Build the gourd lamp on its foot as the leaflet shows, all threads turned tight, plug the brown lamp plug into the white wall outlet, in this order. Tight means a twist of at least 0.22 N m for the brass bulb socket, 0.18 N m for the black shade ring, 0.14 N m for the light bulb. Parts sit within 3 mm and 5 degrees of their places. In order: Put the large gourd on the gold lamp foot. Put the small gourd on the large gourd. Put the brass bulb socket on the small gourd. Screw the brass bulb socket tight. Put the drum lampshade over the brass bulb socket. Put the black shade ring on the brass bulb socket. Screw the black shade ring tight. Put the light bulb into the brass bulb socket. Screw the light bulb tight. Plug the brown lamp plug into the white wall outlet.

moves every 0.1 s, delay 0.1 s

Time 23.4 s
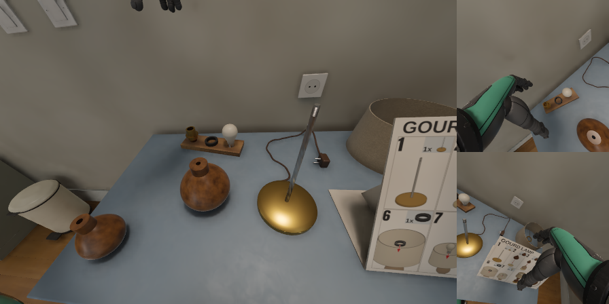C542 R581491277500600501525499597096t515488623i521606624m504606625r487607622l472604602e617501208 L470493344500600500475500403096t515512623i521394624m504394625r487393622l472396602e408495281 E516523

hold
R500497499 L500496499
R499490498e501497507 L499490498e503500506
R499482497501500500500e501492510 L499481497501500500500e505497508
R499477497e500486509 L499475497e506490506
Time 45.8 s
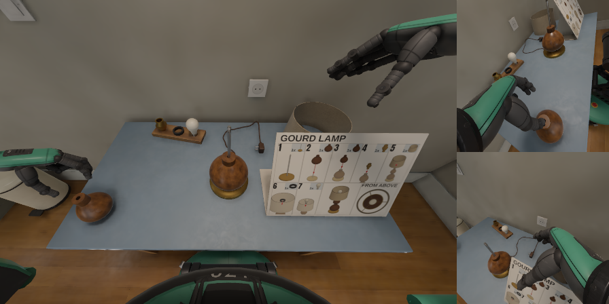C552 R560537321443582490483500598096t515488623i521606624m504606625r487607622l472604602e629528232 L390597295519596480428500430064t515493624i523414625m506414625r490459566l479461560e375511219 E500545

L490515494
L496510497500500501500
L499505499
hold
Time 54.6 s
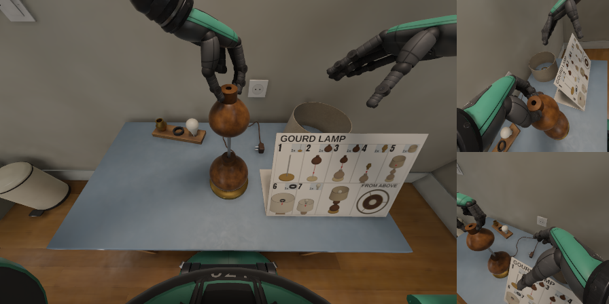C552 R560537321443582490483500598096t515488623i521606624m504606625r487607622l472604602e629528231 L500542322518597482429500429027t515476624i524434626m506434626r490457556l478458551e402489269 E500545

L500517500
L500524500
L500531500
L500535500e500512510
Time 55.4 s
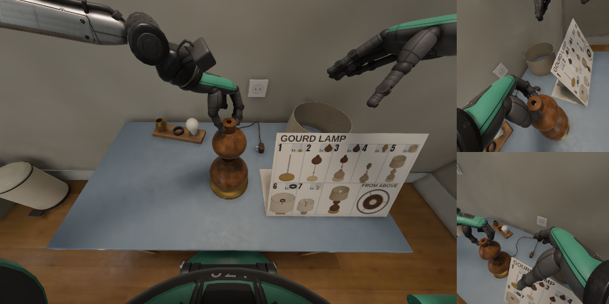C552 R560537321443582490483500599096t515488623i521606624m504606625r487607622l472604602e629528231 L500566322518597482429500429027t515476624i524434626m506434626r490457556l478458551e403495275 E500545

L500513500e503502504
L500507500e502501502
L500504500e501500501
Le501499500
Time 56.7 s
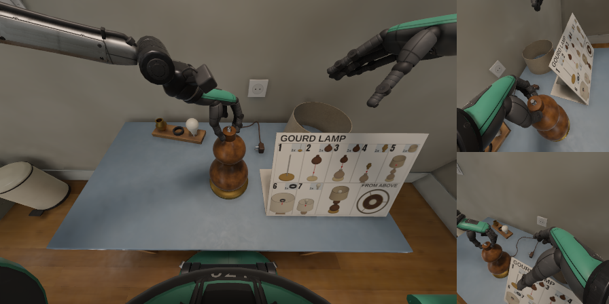C552 R560537321443582490483500598096t515488623i521606624m504606625r487607622l472604602e629528232 L500571322518597482429500430031t516478625i523432626m506432626r490457556l478458551e404496277 E500545

L497484501500497500500t500505500i500494500m500493500r500501501l500501501e495499495
L493480504500494500500t500509500i500490500m500489500r500503503e491500492
L486477508501489501500t499512500i500487500m500486500r500502506l501502505e491494487
L479477513501484502500t499508500l501501504e492488483
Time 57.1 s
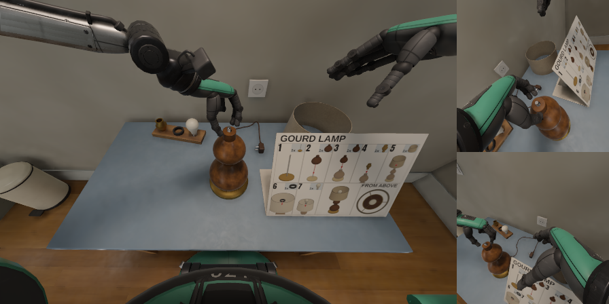C552 R560537321443582490483500598096t515488623i521606624m504606625r487607622l472604602e629528232 L499566323519597483432500426042t516483625i523425626m506426626r490459557l478459552e401496274 E500545

L472480518501479502500l501502504e494485481
L466486522501476503500r500500502l500501504e495485481
L461491525501474503500r500500502l500500504e497487483
L458495528502473503500r500500502e495495488
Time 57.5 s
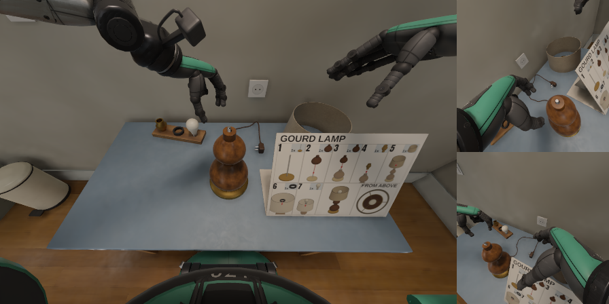C552 R560537321443582490483500598096t515488623i521606624m504606625r487607622l472604602e629528232 L488558330520597490455500411060t515491625i524416626m506416626r490460562l479461557e399491267 E500545

L457499528501472504500r500500502e495501494
L457501528501472504500r500500502e499500498
L458502529500472504500e503497501
L458503529500472504500e502502506
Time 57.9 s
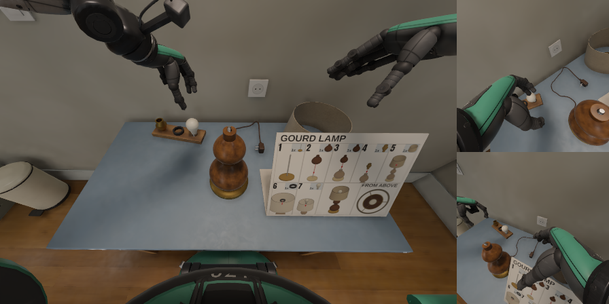C552 R560537321443582490483500599096t515488623i521606624m504606625r487607622l472604602e629528231 L470557342519598498493500400060t515491625i524416626m506416626r490460565l478461560e397490263 E500545

L458505529500472504500e503506510
L457505529500472504500e503509513
L457506529499472504500e506509515
L458506529499472503500e507511518
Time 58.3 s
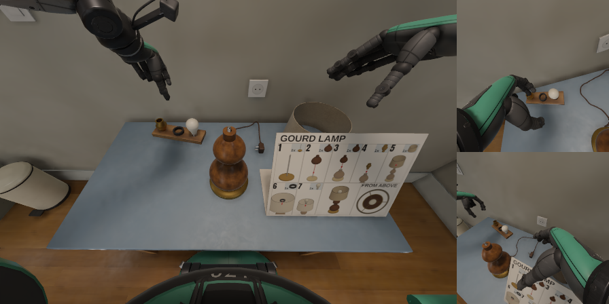C552 R560537321443582490483500599096t515488623i521606624m504606625r487607622l472604602e629528232 L452558354514599504533500406060t515491625i524416626m506416626r490460566l478461560e397492267 E500545

L459507529498472503500e510512520
L459507529498473503500e511514522
L461508527498474503500e514514523
L464507525498475503500e517512522
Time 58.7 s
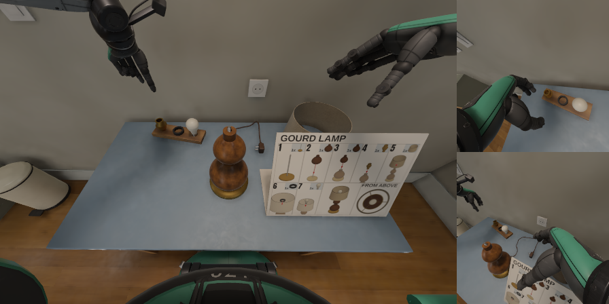C552 R560537321443582490483500599096t515488623i521606624m504606625r487607622l472604602e629528232 L434561366508600506567499426060t515491625i524416626m506416626r490460566l478461560e401497274 E500545

L470507521498479502500e518509519
L477505517499484502500
L485503511500490502500
L490502506500494501500
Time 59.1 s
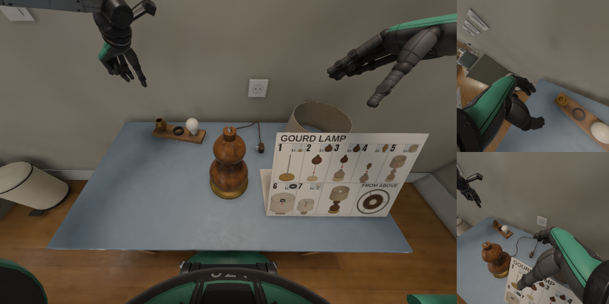C552 R560537321443582490483500599096t515488623i521606624m504606625r487607622l472604602e629528231 L421563375504600505586499449060t515491625i524416626m506416626r490460566l478461560e407501282 E500545

L495501502500497500500
hold
hold
B500499500
B500491500
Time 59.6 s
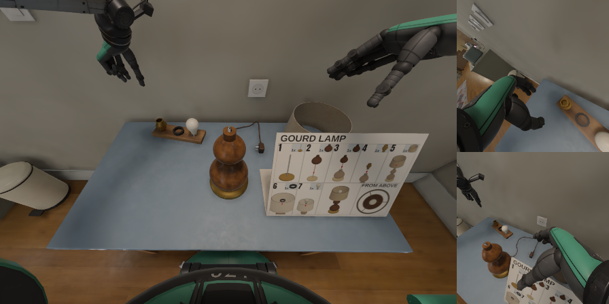C552 R560537321443582490483500599096t515488623i521606624m504606625r487607622l472604602e629528232 L419564377503600505589500454060t515491625i524416626m506416626r490460566l478461560e409502284 E500545

B501479500
B501467500
B501462500
B501466500
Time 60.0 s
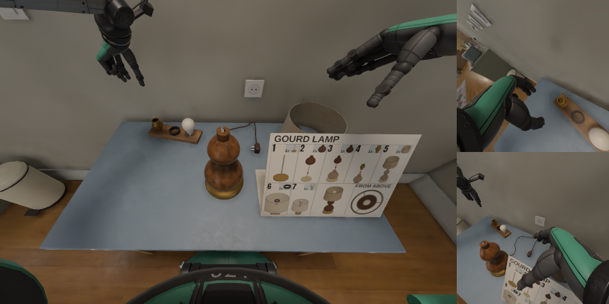C552 R561536321444582490483500598096t515488623i521606624m504606625r487607622l472604602e630528232 L419564377503600505589499454060t515491625i524416626m506416626r490460566l478461560e410502284 E500545

B501478499
hold
hold
hold
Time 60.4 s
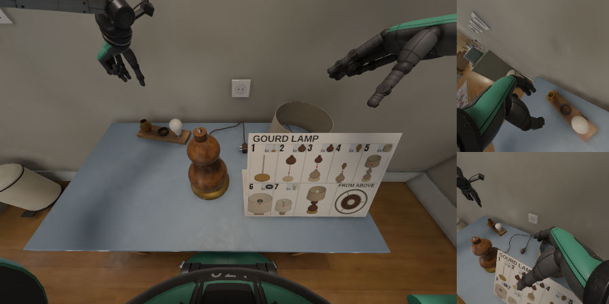C552 R560537321443581490483500599096t515488623i521606624m504606625r487607622l472604602e627528231 L418564377502600505589500454060t515491625i524416626m506416626r490460566l478461560e407502284 E500545

hold
hold
hold
hold
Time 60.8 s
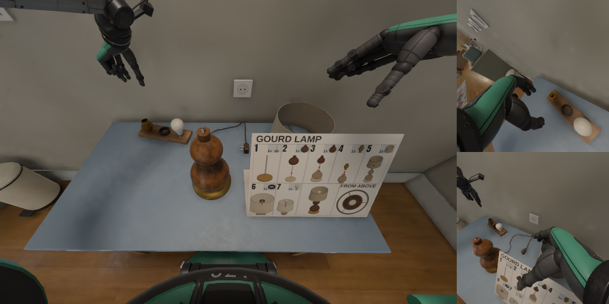C552 R560537321443582490483500598096t515488623i521606624m504606625r487607622l472604602e629528231 L419564377503600505589500454060t515491625i524416626m506416626r490460566l478461560e409502284 E500545

hold
hold
hold
L501500500
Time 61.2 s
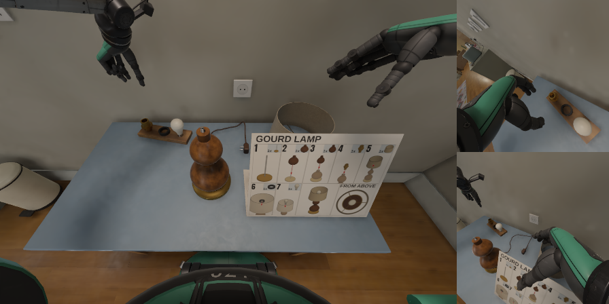C552 R561536321444582490483500598096t515488623i521606624m504606625r487607622l472604602e629528232 L419564377503600505589500454060t515491625i524416626m506416626r490460566l478461560e409502284 E500545

R501506500e500504500 L501506500e502502501
R500514501e500510500 L500515501e502508502
R499523502499500500500e500515499 L499524501499500500500e501515504
R500525502e500514497 L500526501e500516503
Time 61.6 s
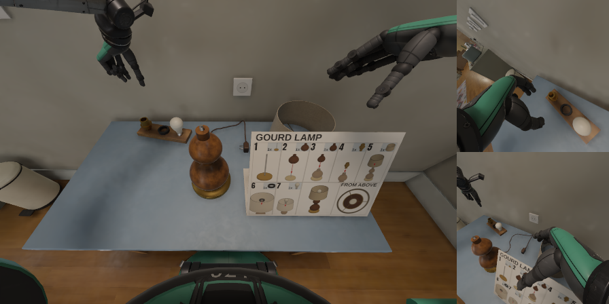C552 R561537320444582490483500598096t515488623i521606624m504606625r487607622l472604602e629527231 L419565376503600505589500454060t515491625i524416626m506416626r490460566l478461560e409501284 E500545

R500523501e499512496 L500523500e499515502
R501516498e499513496 L500515499e497514500
R500505497501500500500e499507496 L500504498501500500500e498508498
L500497498e500500498
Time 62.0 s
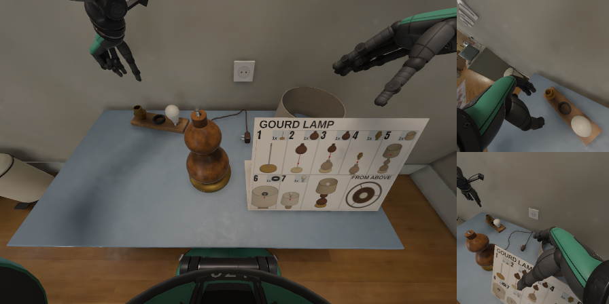C555 R561536316444582489483501598096t515488623i521606624m504606625r487607622l472604602e628522225 L419564371503600504589499454060t515491625i524416626m506416626r490460566l478461560e409497280 E500545

hold
hold
hold
R500501500 L498502502
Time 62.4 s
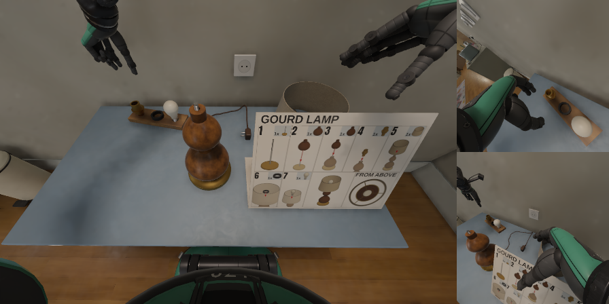C556 R560533315444582490483500598096t515488623i521606624m504606625r487607622l472604602e628520223 L419561370503600505589500454060t515491625i524416626m506416626r490460566l478461560e409494278 E500545

L495503504500502500500e495507501
L490506506499504500500e491513502
L485510508499505500500e489518504
L480514512500507501500e488520503
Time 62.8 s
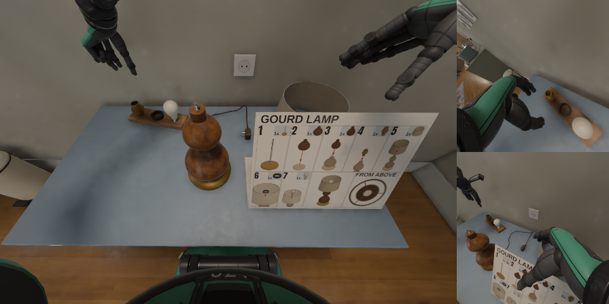C556 R560534315444582490483500598096t515488623i521606624m504606625r487607622l472604602e628520223 L417562371503600504588500452060t515491625i524416626m506416626r490460566l478461560e407497278 E500545

L476520515500508501500e491520504
L475526516499510501500
L475530516499511501500
L477533514499511501500
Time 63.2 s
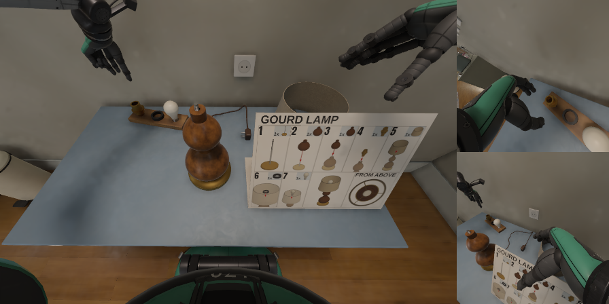C556 R560534315444582490483500599096t515488623i521606624m504606625r487607622l472604602e628520223 L407570377502600502581500442060t515491625i524416626m506416626r490460566l478461560e404505280 E500545

L480536512500511501500
L484537510500511501500
L487536508500509501500
L492531506500507501500
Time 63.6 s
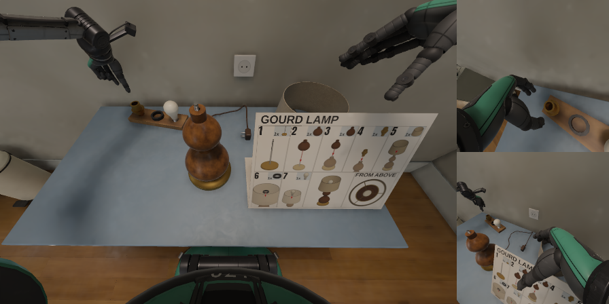C556 R560534315444582490483500599096t515488623i521606624m504606625r487607622l472604602e628520223 L399585382501600500571500430060t515491625i524416626m506416626r490460566l478461560e403514283 E500545

L495526504500506501500
L498517502500504500500
L499511500
hold
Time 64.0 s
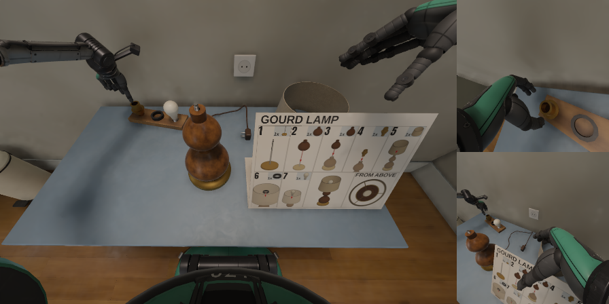C556 R560534315444582490483500599096t515488623i521606624m504606625r487607622l472604602e628520223 L396596384500600499565500424060t515491625i524416626m506416626r490460566l478461560e404520285 E500545

hold
hold
L502503500t500496500i500504500m500506500
L504506500500501500500
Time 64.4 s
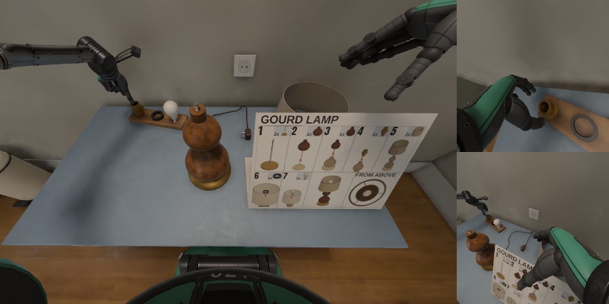C556 R560534315444582490483500598096t515488623i521606624m504606625r487607622l472604602e628520223 L396597384500600500565500424060t515491625i524416626m506416626r490460566l478461560e404520285 E500545

L505512499t500496500i500504500m500506500
L506516499501501500500t500496500i500505500m500506500
L505519499t500496500i500505500m500506500e507502505
L503517500t500496500i500506500m500506500e511499507
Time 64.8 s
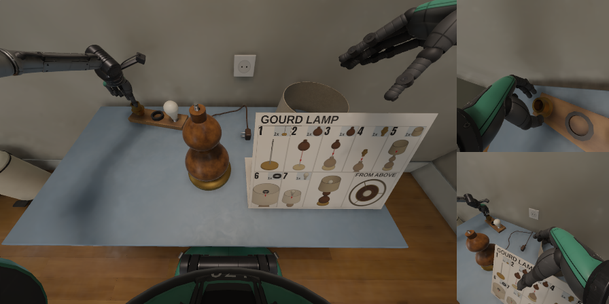C556 R560534315444582490483500598096t515488623i521606624m504606625r487607622l472604602e628520223 L398603384500600500564500423047t515486625i523422626m506424626r490460566l478461560e404522286 E500545

L502512500t500496500i500506500m500506500e510499507
L501508499t500495500i500506500m500506500e506500504
Lt500495500i500506500m500506500
Lt500495500i500506500m500506500
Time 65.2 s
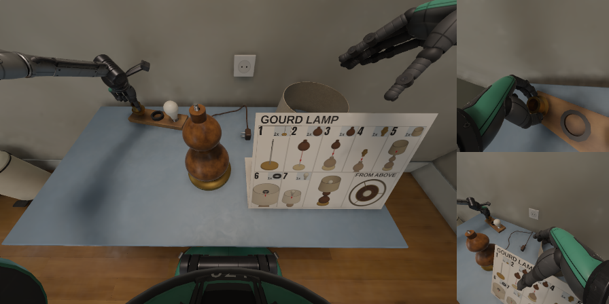C556 R560534315444582490483500598096t515488623i521606624m504606625r487607622l472604602e628520223 L399608384500600500564500423035t515481625i523430626m506431626r490460566l478461560e408522288 E500545

Lt500500499i500507500m500501499
Lt500497499i500502499m500503498
Lt501490499i500503499m500505498r500500499l501500499
L500500500t501484497i499505498m500507498r500500497l501500497
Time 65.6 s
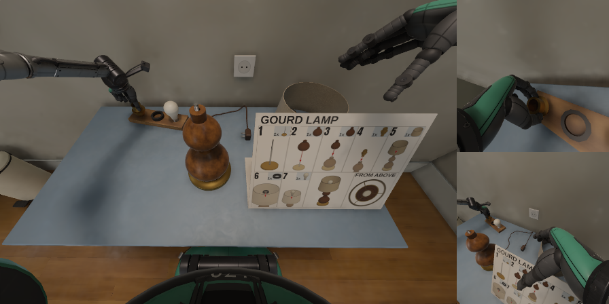C556 R560534315444582490483500598096t515488623i521606624m504606625r487607622l472604602e628520223 L399608384500600500564500423033t515482624i524434626m506433625r490460566l478461560e408522288 E500545

hold
Li499507498m500508497r500500497l501500497
Lr500500497l501500498
Ll500500498
Lr500500497l500500498
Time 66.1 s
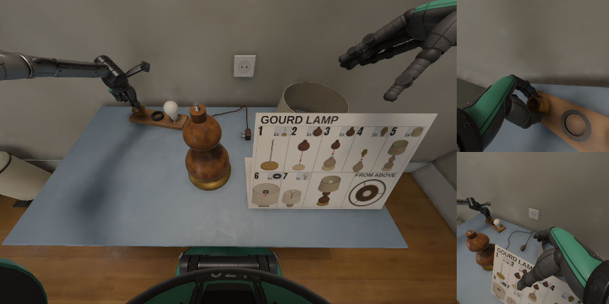C556 R560534315444582490483500598096t515488623i521606624m504606625r487607622l472604602e628520223 L399608384500600500564500423031t515479624i524434625m507433625r490460561l479461556e408522288 E500545

hold
Lm499508498r500499497l500499498
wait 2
L500497500r500499499l500499498
L500495500
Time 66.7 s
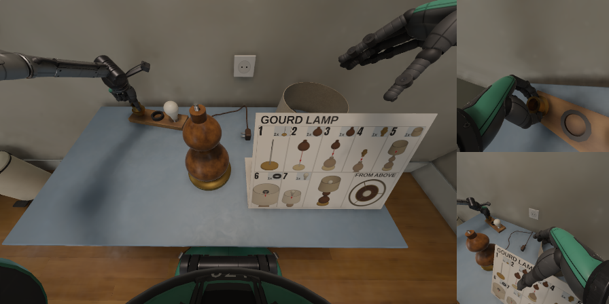C556 R560534315444582490483500598096t515488623i521606624m504606625r487607622l472604602e628520223 L399608384500600500564500423030t515479624i524434625m506433626r490459558l478460553e408522288 E500545

L500489500
L500484499r499499499l500499499
L500479499
L500478499t501485497i499507498r500499499
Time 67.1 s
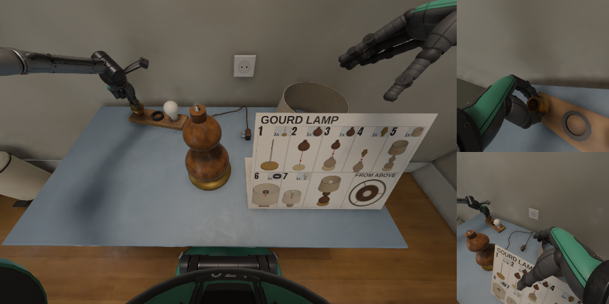C556 R560534315444582490483500598096t515488623i521606624m504606625r487607622l472604602e628520223 L399604384500600500564500423030t515479624i524434625m506433626r490458557l478459551e407520287 E500545

L500481500t501483497i499508498m500509497
L500486500t501481496i498509498m500510496r500499500
L500490500
hold
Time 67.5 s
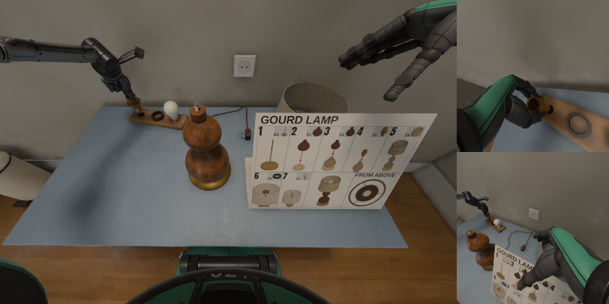C556 R560534315444582490483500598096t515488623i521606624m504606625r487607622l472604602e628520223 L399597384500600500564500423030t515479624i524434625m506433626r490457556l478458551e406516286 E500545

hold
L500499500
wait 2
R500499499 L500498499
R500493499e500497499 L500491499e502494498
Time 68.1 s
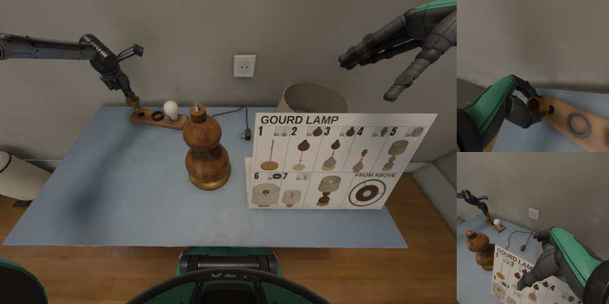C556 R560534315444582490483500598096t515488623i521606624m504606625r487607622l472604602e628520223 L399596384500600500564500423030t515479624i523434626m506434626r490457556l478458551e406515285 E500545

R500484498501500500500e501490499 L500482499e503486497
R500477498e501484500 L500475500501500500500e506481497
R500479498e501483501 L500479499e507483498
R500487500e501488503 L501487499t500482496e507489500
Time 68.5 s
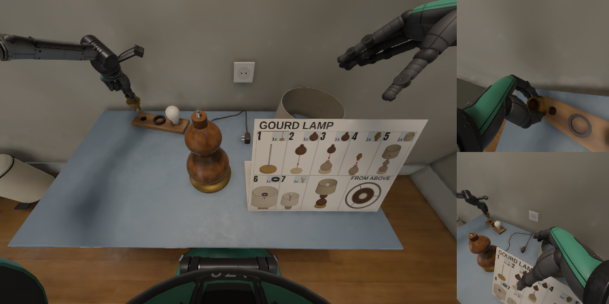C554 R560534317444582491483499598096t515488623i521606624m504606625r487607622l472604602e628522225 L399594386500600501564501423030t515479624i523434626m506434626r490457556l478458551e407516287 E500545

R500497502499500500500e500495503 L501498500e504497502
R500500503 L500502501e501501502
hold
hold
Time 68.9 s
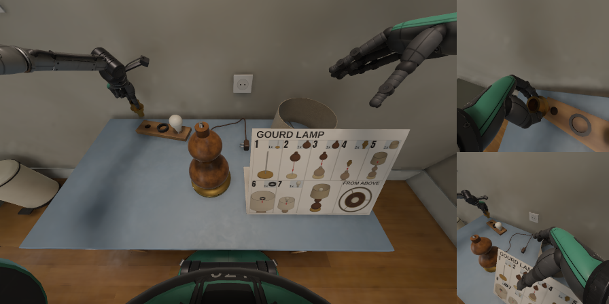C553 R560537319444582490483501598096t515488623i521606624m504606625r487607622l472604602e629524229 L399598388500600500564500423030t515479624i523434626m506434626r490457556l478458551e409519290 E500545

L500497499500500500500
L500497499
L501494499
L503489498
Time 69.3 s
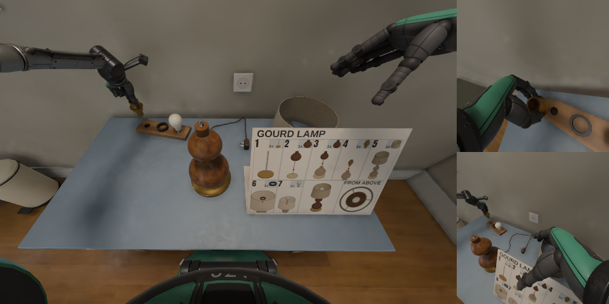C553 R560536319444582490483500599096t515488623i521606624m504606625r487607622l472604602e629524229 L399597388500600501564500423030t515479624i523434626m506434626r490457556l478458551e409519289 E500545

L505480496500501500500
L507472493500502501500
L512464489500503500500
L517460485499504500500
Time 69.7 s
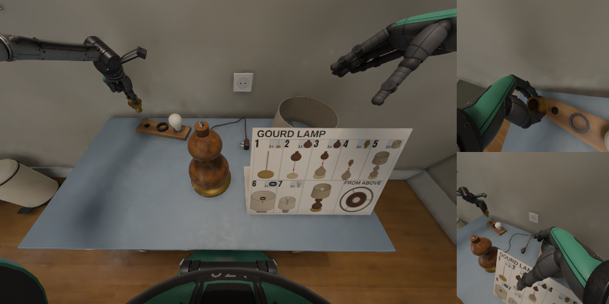C553 R560536319444582490483500598096t515488623i521606624m504606625r487607622l472604602e629524228 L401590387500600501563501422030t515479624i523434626m506434626r490457556l478458551e407513286 E500545

L521458481499504500500
L524460478499504500500e487478480
L528462475499504500500e485484479
L530464474499504500500
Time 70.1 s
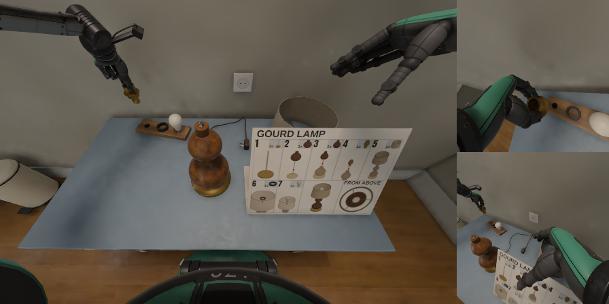C553 R560536319443582490483500598096t515488623i521606624m504606625r487607622l472604602e629524229 L409574380499600501558501419030t515479624i523434626m506434626r490457556l478458551e402503279 E500545

L532468473499504500500
L533469473499504499500
L534471471499504499500
L535472470499504500500
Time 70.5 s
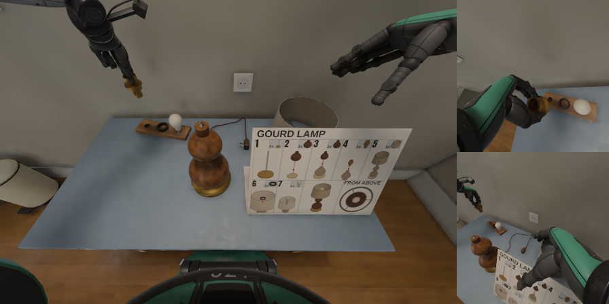C553 R560536319444582490483500598096t515488623i521606624m504606625r487607622l472604602e629524229 L422560369500600501554501416030t515479624i523434626m506434626r490457556l478458551e399496272 E500545

L536474469499504500500
L537475469499504500500
L537477468499503500500
L538478468499504500500e503489492
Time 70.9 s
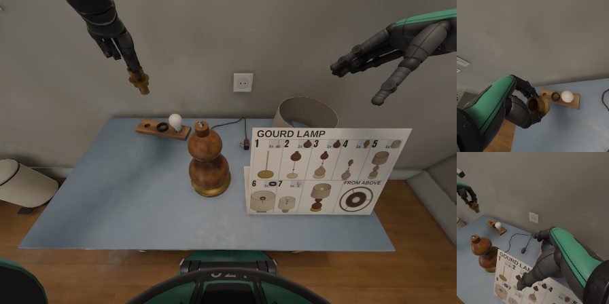C553 R560536319444582490483500598096t515488623i521606624m504606625r487607622l472604602e629524229 L437549357500600501549501413030t515479624i523434626m506434626r490457556l478458551e399490266 E500545

L538480468499504500500e501496497
L538481468499504500500e503496499
L539483467499504499500
L540484467499504499500
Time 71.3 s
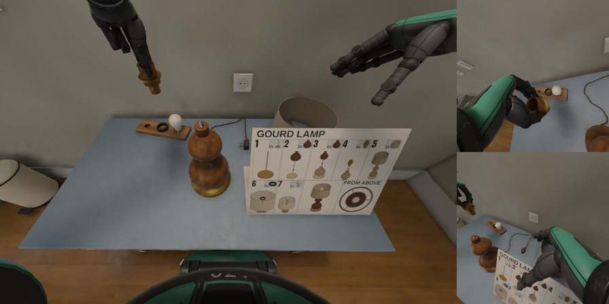C553 R560536319444582490483500598096t515488623i521606624m504606625r487607622l472604602e629524229 L452541344499600501544501410030t515479624i523434626m506434626r490457556l478458551e400486264 E500545

L541487466499504500500t499482496i499509497e511493504
L540490467499504500500e511495507
L536497469499504500500e512496508
L533502472499503500500e512499510
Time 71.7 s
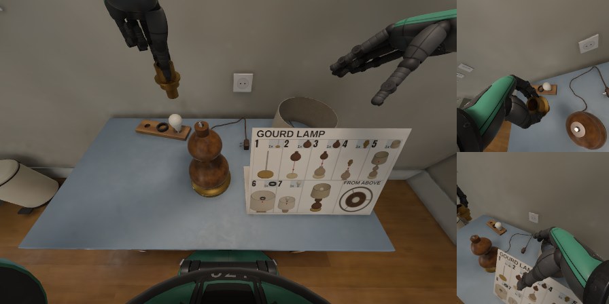C553 R560536319444582490483500598096t515488623i521606624m504606625r487607622l472604602e628524229 L469536330499600501539501408030t514479624i524434625m506433626r490457556l478458551e404483264 E500545

L527507477499503499500e511501511
L520508483e509499507
L512507490e507498504
L506507494500501500500t502482496
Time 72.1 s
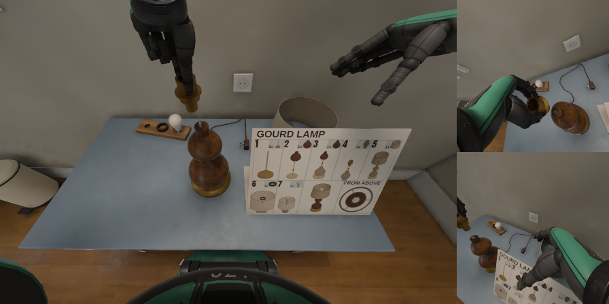C553 R560536319444582490483500598096t515488623i521606624m504606625r487607622l472604602e628524228 L480538320500600500535500406030t513479624i524434625m506433626r490457556l478458551e409482267 E500545

hold
hold
L500499500
hold
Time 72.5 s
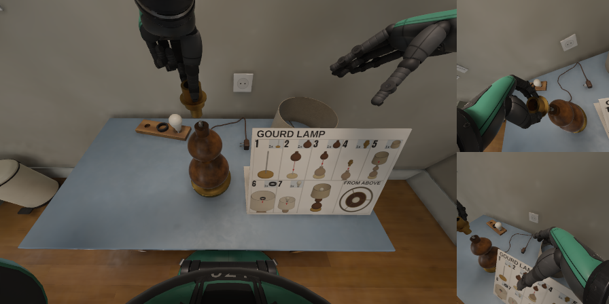C553 R560536319444582490483500599096t515488623i521606624m504606625r487607622l472604602e629524229 L482539319499600500534500406030t514479624i524434625m506434626r490457556l478458551e410482268 E500545

hold
L500501500499500500500
L501502501
L501504502498500499500
L501506502497500499500
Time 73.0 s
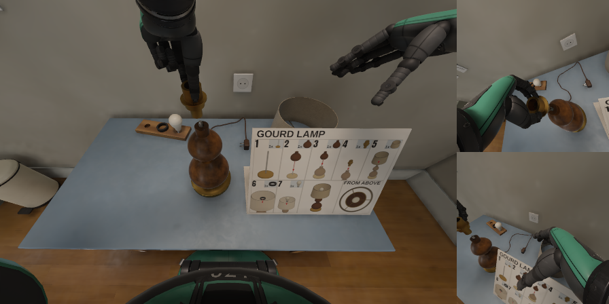C553 R560536319444582490483500599096t515488623i521606624m504606625r487607622l472604602e629524229 L482540319500600499534499406030t514479624i524434625m506434626r490457556l478458551e410482269 E500545

L501508502497500499500e500506507
L501507502498500499500e499509509
L501505502498500499500e498510508
L500503501e498508506
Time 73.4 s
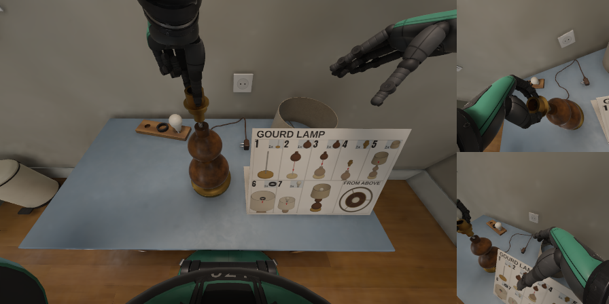C553 R560536319444582490483500599096t515488623i521606624m504606625r487607622l472604602e629524229 L483543320501600495534495406030t514479624i524434625m506434626r490457556l478458551e410484271 E500545

Le499505504
L500499500
Lt503481496
hold
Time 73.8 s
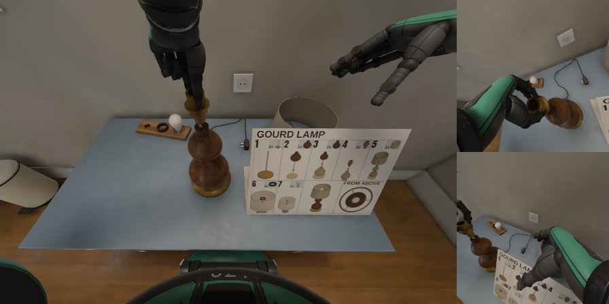C553 R560536319444582490483500599096t515488623i521606624m504606625r487607622l472604602e629524229 L483544320502600494534494406030t514479624i524434625m506434626r490457556l478458551e410487273 E500545

hold
L500500499
L499501499
L499502499500500501500
